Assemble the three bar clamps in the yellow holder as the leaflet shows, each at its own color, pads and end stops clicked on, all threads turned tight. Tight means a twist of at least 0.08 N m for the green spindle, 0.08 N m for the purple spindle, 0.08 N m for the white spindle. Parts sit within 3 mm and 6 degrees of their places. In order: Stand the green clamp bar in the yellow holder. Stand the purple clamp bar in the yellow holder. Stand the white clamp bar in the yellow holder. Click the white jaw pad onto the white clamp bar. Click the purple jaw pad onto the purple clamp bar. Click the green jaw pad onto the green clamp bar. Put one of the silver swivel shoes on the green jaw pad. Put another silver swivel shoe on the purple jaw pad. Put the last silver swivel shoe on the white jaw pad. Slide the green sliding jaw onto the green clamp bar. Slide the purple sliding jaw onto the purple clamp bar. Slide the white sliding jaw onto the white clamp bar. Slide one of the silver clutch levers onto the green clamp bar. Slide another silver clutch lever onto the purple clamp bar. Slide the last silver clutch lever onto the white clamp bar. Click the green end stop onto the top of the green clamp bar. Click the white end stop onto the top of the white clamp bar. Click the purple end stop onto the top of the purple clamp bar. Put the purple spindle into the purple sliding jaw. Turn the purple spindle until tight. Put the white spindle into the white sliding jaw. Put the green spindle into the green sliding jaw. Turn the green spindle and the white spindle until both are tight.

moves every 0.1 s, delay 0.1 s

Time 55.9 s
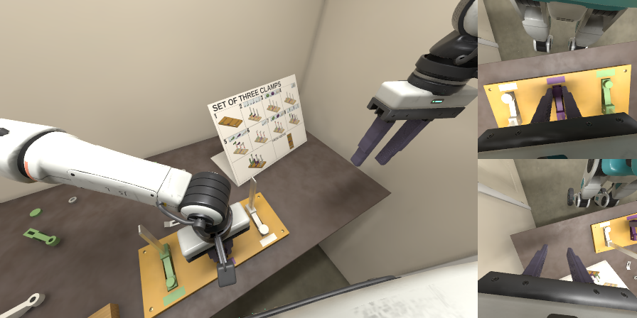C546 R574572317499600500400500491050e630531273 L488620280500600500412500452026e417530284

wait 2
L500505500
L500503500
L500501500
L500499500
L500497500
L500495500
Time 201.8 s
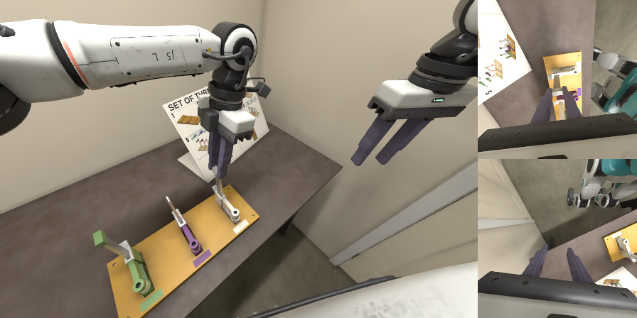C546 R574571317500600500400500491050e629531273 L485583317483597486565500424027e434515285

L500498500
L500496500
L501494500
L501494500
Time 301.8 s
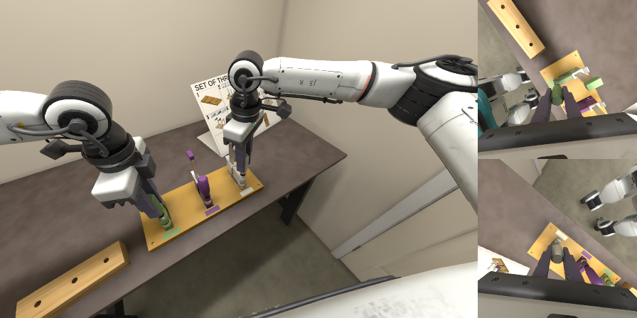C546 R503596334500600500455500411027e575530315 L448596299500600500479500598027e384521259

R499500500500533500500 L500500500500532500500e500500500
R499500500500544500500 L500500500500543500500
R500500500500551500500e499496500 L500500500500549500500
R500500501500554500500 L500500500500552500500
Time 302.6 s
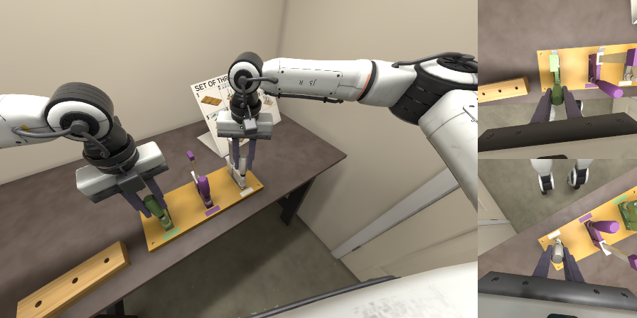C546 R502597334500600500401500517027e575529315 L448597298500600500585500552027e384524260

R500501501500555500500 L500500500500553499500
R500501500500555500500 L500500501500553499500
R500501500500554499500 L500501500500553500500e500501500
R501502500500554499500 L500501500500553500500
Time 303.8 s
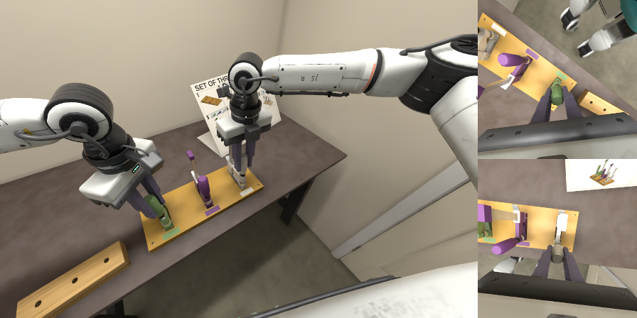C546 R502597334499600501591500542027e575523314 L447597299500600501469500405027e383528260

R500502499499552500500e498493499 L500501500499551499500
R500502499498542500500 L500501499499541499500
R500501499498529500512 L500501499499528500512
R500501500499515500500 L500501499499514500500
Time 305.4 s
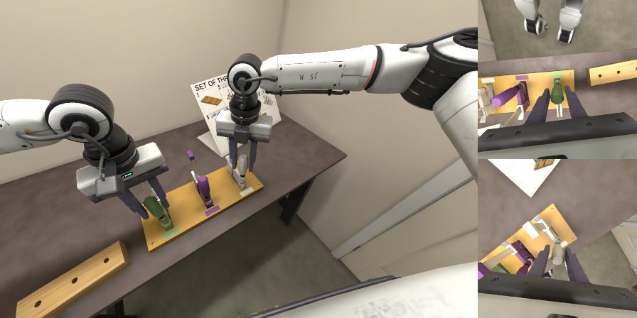C546 R502597334500600500599500488039e574522314 L448597298500600500425500434039e383529260

R500500500500446500500 L500500500500448500500
R500500500500445500500 L500500500500447500500
R500500500501445500500 L500500500500447500500
R501500500501445500500e501501500 L500500500501447500500e500495499
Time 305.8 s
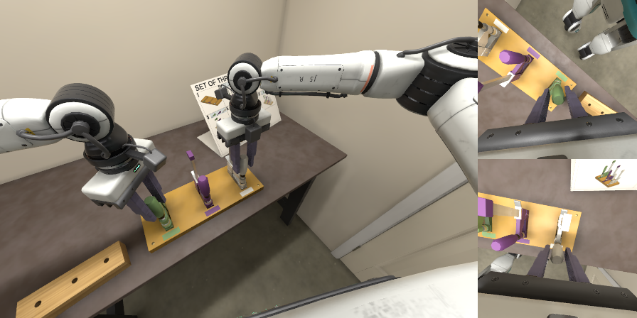C546 R502597334500600500576500565039e575525314 L448597298500600500495500400039e383529260

R500500499500445500500 L500500500501447500500
R500500500500446500500 L500500499500448500500
R500500500500446500500 L501500499500448500500
R500500500500445500500 L501500500500447500500e500493499
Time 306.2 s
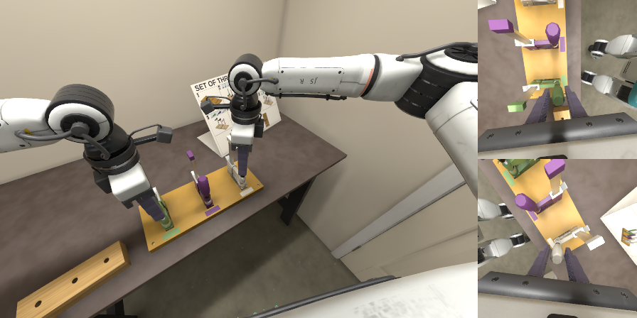C546 R502597334500600500502500600039e575526314 L448597298500600500569500428039e383527260

R500500500500445500500 L500500500500447500500
R501500500500445499500 L500500500500448500500
R501500500500445499500e500500500 L500500500500448500500
R499500500500446500500 L500500501500447500500
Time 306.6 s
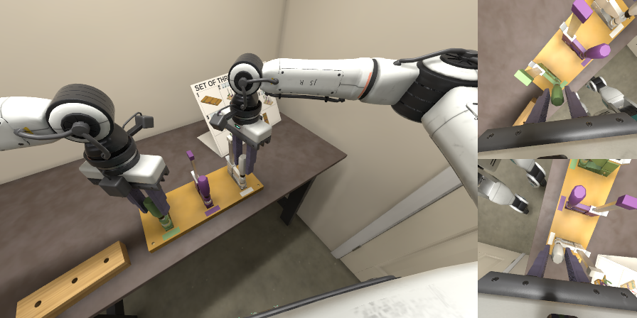C546 R503597334500600500434500575039e575528315 L448597298500600500600500490039e384525260

R499500500500446500500 L500500501500447500500
R500500500500445500500 L500500500500448500500
R500500500500445500500 L500500500500448500500e501493499
R501500500500445500500 L500500500500447500500
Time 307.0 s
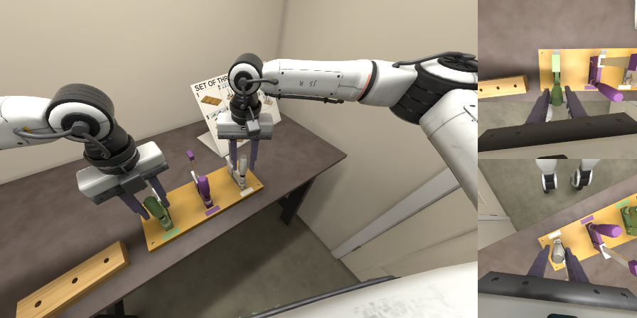C546 R503597334500600500401500490039e575529315 L448597298500600500569500573039e384524260

R500500501500445500500 L500500500500447500500
R500500501500448500500e500500500 L500500500500450500500
R500501500500458500500 L500500500500460500500
R500500500501471500461 L500500500500472500461
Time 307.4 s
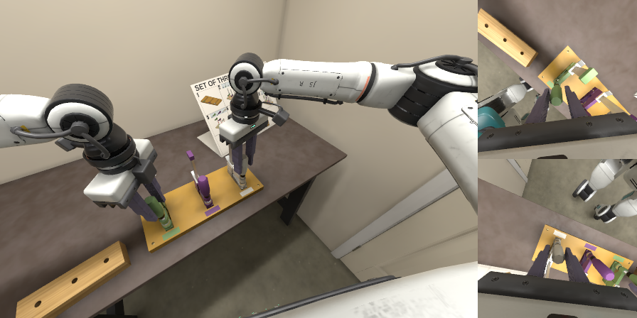C546 R503597334500600500438499422039e575530315 L448597299500600500498500600039e384522259

R500500500501485500500 L500500500500486500500
L500500500500496500500
hold
hold
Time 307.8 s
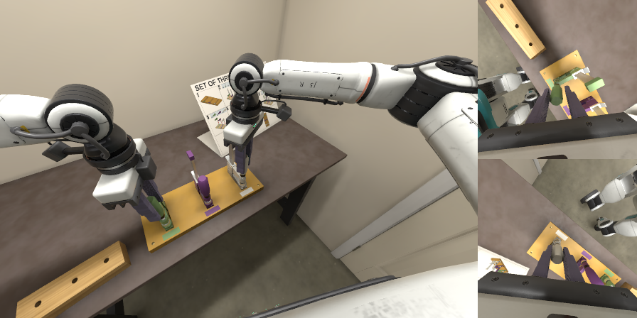C546 R503597334500600500455500411027e576530315 L448597299500600500479500598031e384521259

hold
hold
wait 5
R500500501500516500500 L500500500499515500500
R500501501500533500500 L500500500499532500500
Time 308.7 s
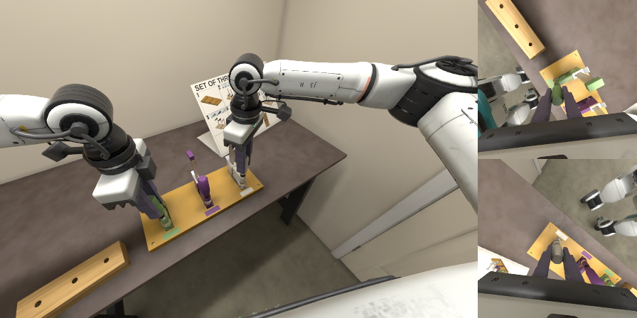C546 R503597334500600500452500413027e576530315 L448597299500600500483500599027e384521259

R499501501500544500500 L500500500500543500500e501501501
R499501501500551500500 L500501500500549500500
R500501501500554500500 L500501500500552500500
R500501501500555500500e501494499 L500500501500553500500
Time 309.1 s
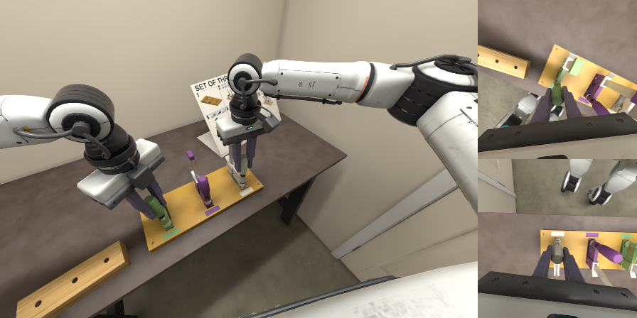C546 R502597334500600500406500465027e575530315 L448598299500600500549500587027e384523260

R500501501500555500500 L500500501500553500500
R500501501500555500500 L500500501500552500500
R499501501500555500500 L500500500501552499500e498502498
R499501501500555500500 L500500500500553499500
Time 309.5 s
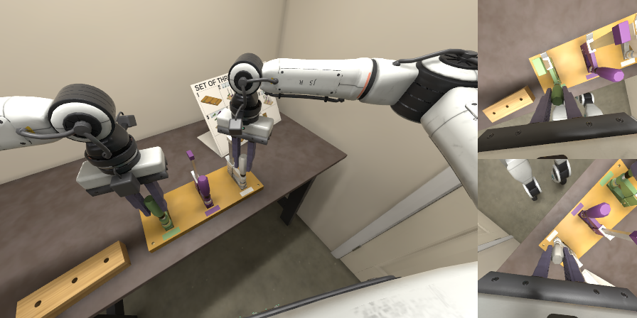C546 R502597334500600500407500538027e575528315 L448598299500600499594501534027e384525260

R500501500500554499500 L500500500500553500500
R500502500500554499500 L500501501500553500500
R501502500500555500500 L500501500500553500500e498503499
R501502500500555500500 L500501500500552499500
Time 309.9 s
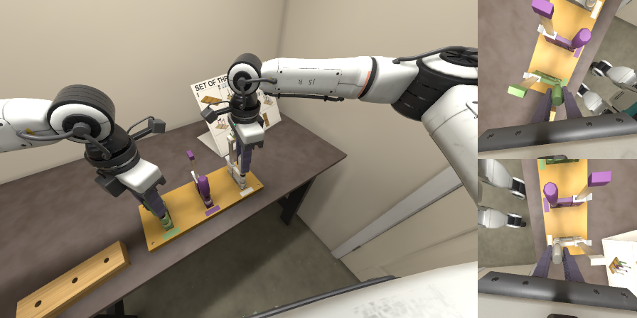C546 R502597334500600500476499597027e575527315 L448598299499600500584501446027e384527260

R501502500499555500500e497495500 L500501500499552499500
R500502500499555499500 L500501500499553500500
R500502499499555499500 L501501500499553500500
R500502499499555500500 L501501500499553499500e500501500
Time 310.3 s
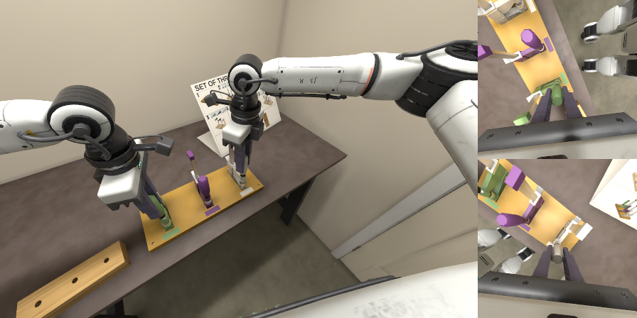C546 R502598335499600501557499582027e575525314 L447598299499600501519501402027e383528260

R501502499498554500500 L501501499499553499500
R501502500498554500500e496495500 L500501499499553499500
R501502499498555499500 L500501499499553499500
R500502499499553499500 L500501499499550500500
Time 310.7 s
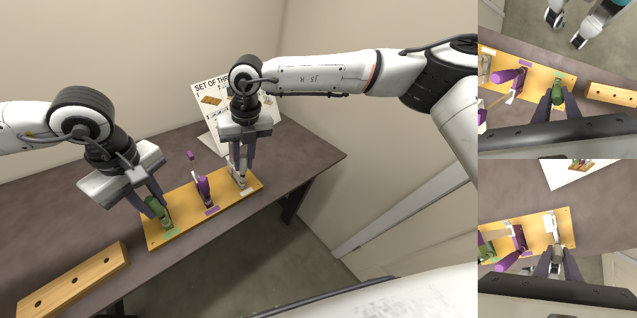C546 R502598335499600501599501512027e575524314 L447598299500600501442501419027e383529260

R500502499499542500500 L501501499499540500500
R500502500499529500512 L501501500498528499512
R500502500499515500500 L501501500498514499500
L500501500499504500500
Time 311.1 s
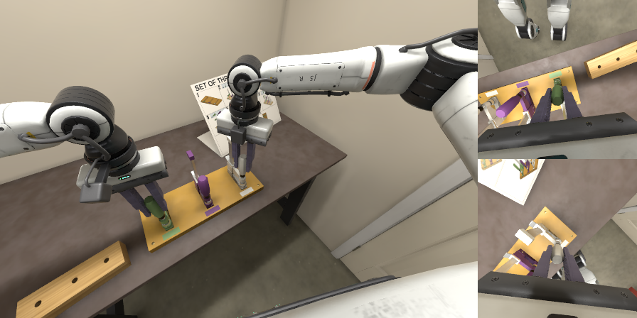C546 R502598335500600501590501457029e574522314 L448598299500600501408500460029e383531260

hold
R500499499499500500500
hold
hold
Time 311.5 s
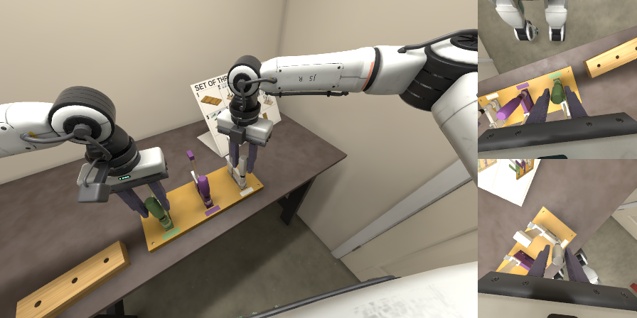C546 R502598334500600500590500456039e574522314 L448598299500600500408500461039e383531260

L500500500
hold
R500500500500497500500 L500500500500498500500
R500500500500484500500 L500500500500485500500e499497499
R500500500500469500500 L500500500500470500500
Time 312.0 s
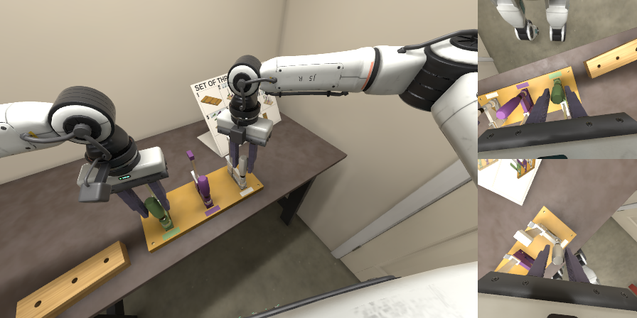C546 R502598334500600500592500461039e574522314 L448598299500600500410500457039e383531260

R500500500500456500500 L500500500500458500500
R500500500500449500500 L501500500500451500500
R501500500500446500500e501502500 L501500500500448500500e499495499
R501500500500445500500 L501500499500447500500
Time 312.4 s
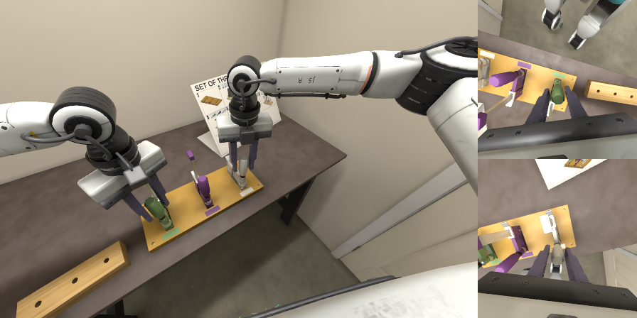C546 R502598334500600500598500518039e574524314 L448598299500600500447500415039e383530260

R500500499500445500500 L500500499500447500500
R500500499500445500500 L500500500501447500500
R500501500500445500500 L500500500501447500500e500495499
R500500500500446500500 L500500500500448500500
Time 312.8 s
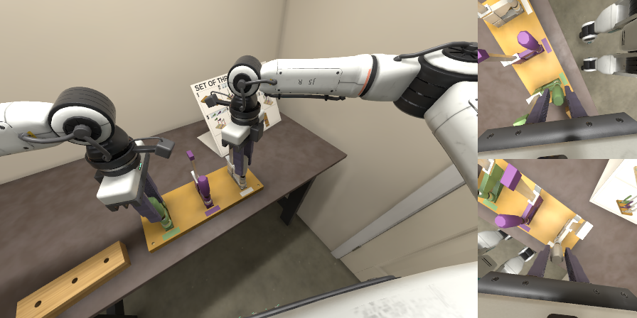C546 R502598334500600500551500586039e575526314 L448598298500600500525500403039e383529260

R501500500500446500500 L500500500500448500500
R501500500500445500500 L500500500500447500500
R500500500500445500500e501501500 L500500500500447500500e500495499
R500500500500445500500 L500500500500447500500
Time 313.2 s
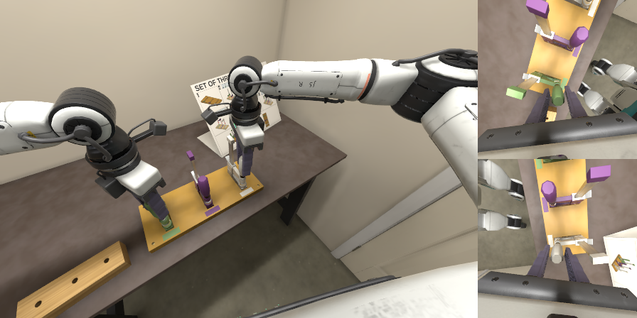C546 R503598334500600500460500592039e575528315 L448599298500600500592500461039e383527260

R500500500500445500500 L500500500500447500500
R500500500500446500500 L501500500500448500500
R500500500500446500500 L500500500500448500500e501493499
R500500500500445500500 L500500500500447500500
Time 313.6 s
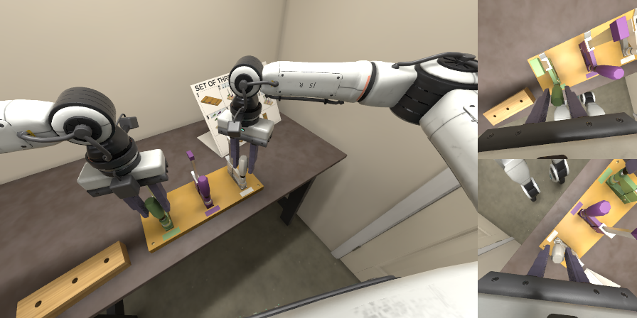C546 R503598334500600500409500541039e575529315 L448598298500600500595500530039e384526260

R500500500500445500500e500500500 L500500501500447500500
R500500501500445499500 L500500501500447500500
R500500501501445499500 L500500500500447500500
R500500500500448500500 L500500500500450500500
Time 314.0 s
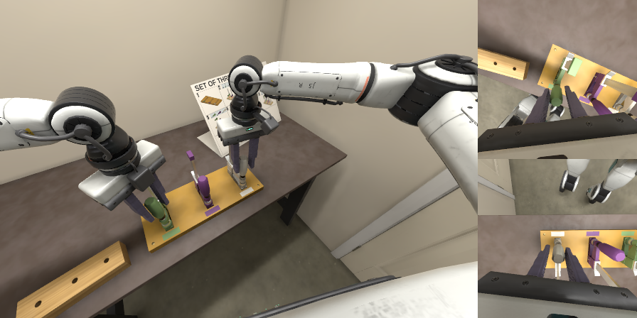C546 R503598334500600500414500450039e575530315 L448598299500600500534500594039e384523260

R500500500500458500500 L500500500500460500500
R500501500500471500461 L500500500500472500461
R500500499500485500500 L500500500500486500500
R500500500
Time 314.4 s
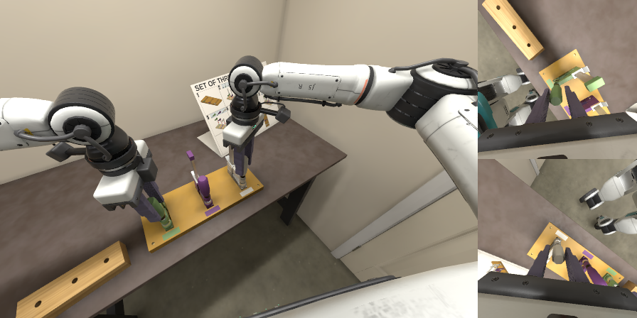C546 R503598334500600500454500411039e575531315 L448598299500600500480500598039e384522259

hold
hold
hold
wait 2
R500500500500516500500 L500500500500515500500
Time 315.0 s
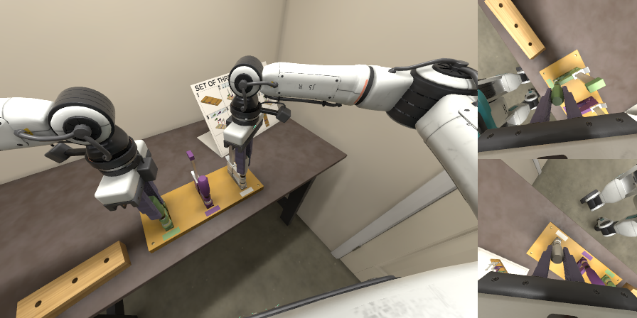C546 R503598334500600500455500411027e575531315 L448598299500600500480500598027e384522260

R500500500500533500500 L500500500500532500500
R500500501500544500500e499495500 L499500500500542500500e499501499
R499500501500551500500 L499500500500549500500
R499500500500554500500 L500500501500552500500
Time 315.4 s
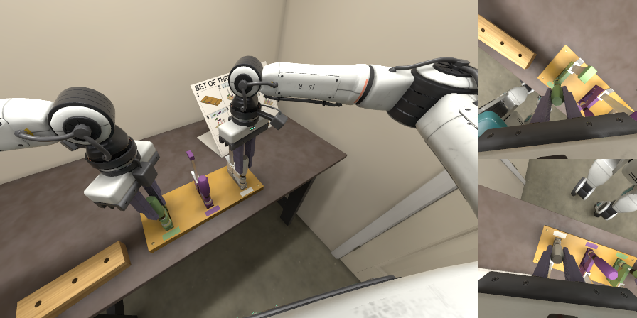C546 R503598334500600500422500438027e575530315 L448598298500600500521500598027e384523259

R499500500500555500500 L500501501500553500500
R500500501500555501500 L500501501501553500500
R500501501500555500500e501495499 L500501500501552500500e500501500
R500501501500555500500 L500500501500552500500
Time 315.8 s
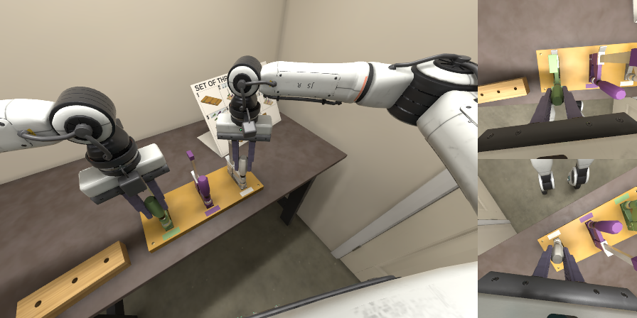C546 R502598334500600500401500517027e575530315 L448599298500600500585500552027e384525260

R499501501500555500500 L500500501500553500500
R500501500500555500500 L500501500500553499500
R500501500500554499500 L500501500500553499500
R500501500500554499500 L500501500500553500500e498502499
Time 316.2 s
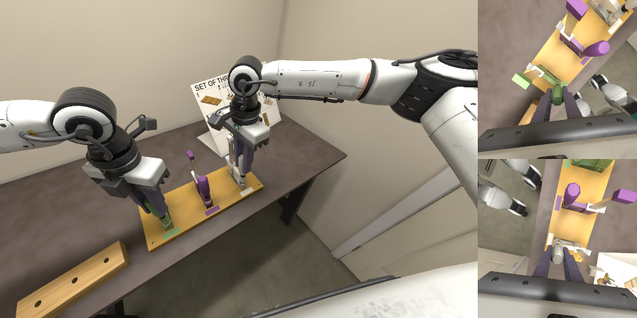C546 R502598334499600500448500585027e575528315 L448599299500600500597500474027e384527260

R500502500500555499500 L500501500500552500500
R501502500499555500500 L500501500500552500500
R501502500499555500500e500494499 L500501500499553499500
R501502500499555499500 L500501500499553499500
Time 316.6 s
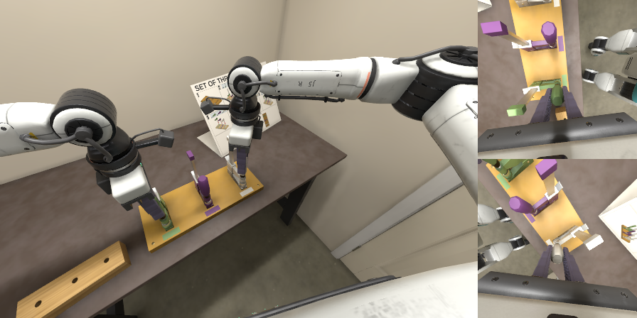C546 R502598334499600501518499598027e575527315 L448599299499600501557501418027e383528260

R500502499498555499500 L500501499499553500500e500500500
R500502500498555500500 L501501499499553500500
R501502500499555500500 L501501500499553499500
R501502500499555499500 L501501500499553499500
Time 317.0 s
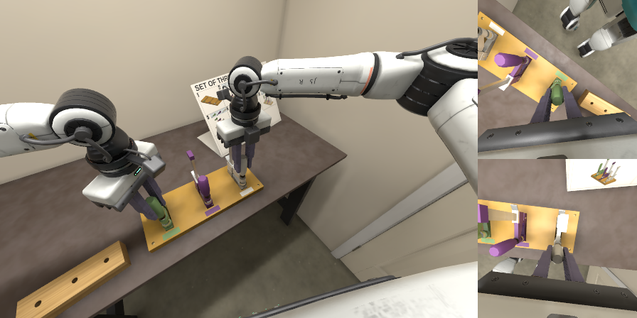C546 R502598334499600501586500552027e575525314 L447599299499600501479501402027e383529260

R500502500498552499500 L500501500499550499500
R500502500498542500500 L500501500499540500500e500499500
R500502500499529500512 L500501500499528500512
R500502500499515500500 L501501500499514500500
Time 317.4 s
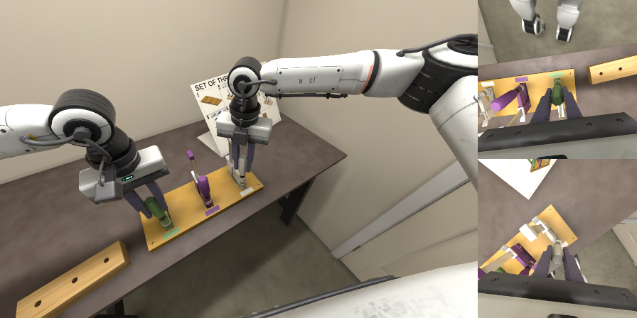C546 R502599335500600501597501475027e574523314 L448599299500600501417500444027e383530260

L500501500499504499500
hold
L500501499
hold
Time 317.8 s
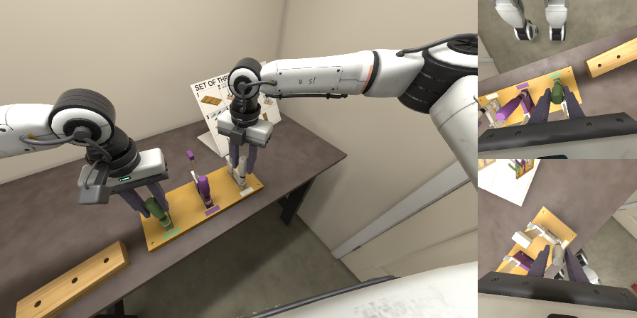C546 R502599334500600500590500456039e574523314 L448599299500600500408500461039e383530260

hold
hold
R500500500500484500500e498497500 L500500500500485500500
R500500500500467499500 L500500500500468500500
R501499499500456500500 L500500500500457500500
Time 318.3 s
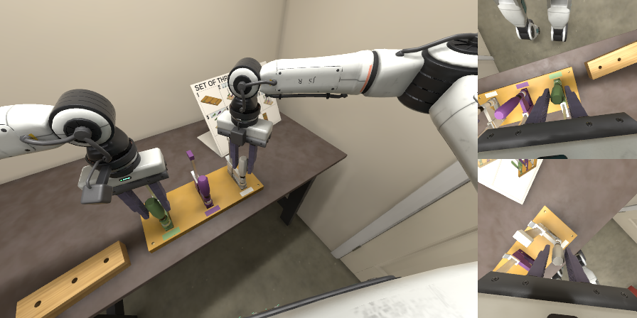C546 R502599334500600500591500459039e574523314 L448599298500600500409500458039e383530260

R501500499500449500500 L500500500500451500500
R500500500501446500500 L501499500500448500500
R500500500500445500500 L501500500500447500500e502494501
R501500500500445500500 L500500500500447500500
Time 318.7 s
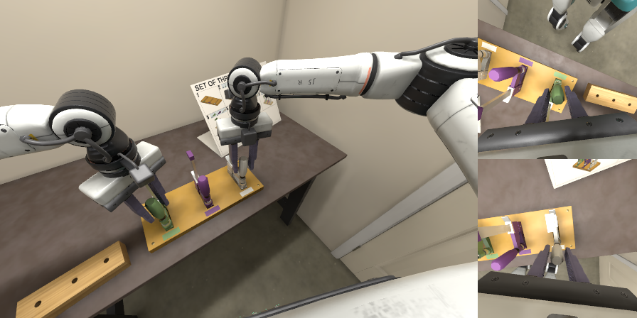C546 R502599334500600500592500538039e574525314 L448599298500600500466500406039e383530260

R501500500500446500500 L500500500500447500500
R500500500500446500500 L500500500500447500500
R500500500500445500500e500501500 L500500500500448500500
R501501500500445500500 L500500500500448500500
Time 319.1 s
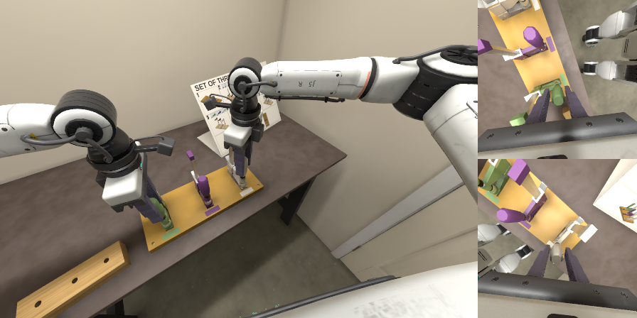C546 R502599334500600500533500594039e575527315 L448599298500600500545500411039e383528260

R500500500500445500500 L501500500500447500500e501494500
R500500500500445500500 L501500500500447500500
R500500500500446500500 L500500500500447500500
R500500499500446500500 L500500500500447500500
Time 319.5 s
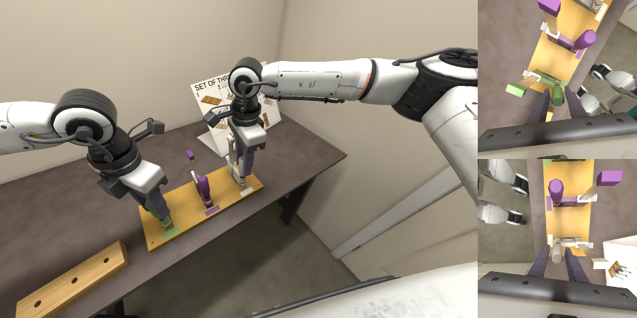C546 R503599334500600500451500587039e575528315 L448599298500600500596500471039e384526260

R500500500500445500500 L500500500500448500500
R500500500500445500500 L500500500500448500500e501496500
R500500500501445500500 L500500500500447500500
R500500500501445500500e500499500 L500500500500447500500
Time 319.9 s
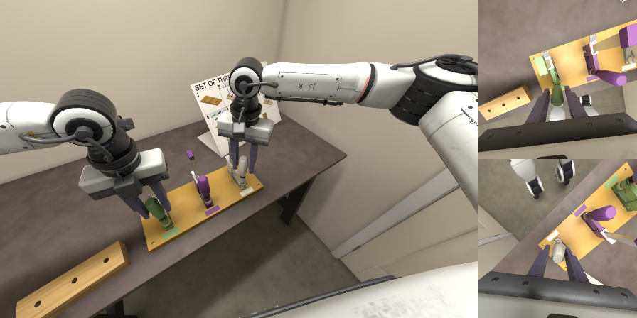C546 R503599334500600500402500521039e575530315 L448599298500600500587500549039e384525260

R500500500500446499500 L500500500500447500500
R500500500500446499500 L500500500500447500500
R500501500500447500500 L500500500500450500500e502494500
R500500501500458500500 L500500501500460500500
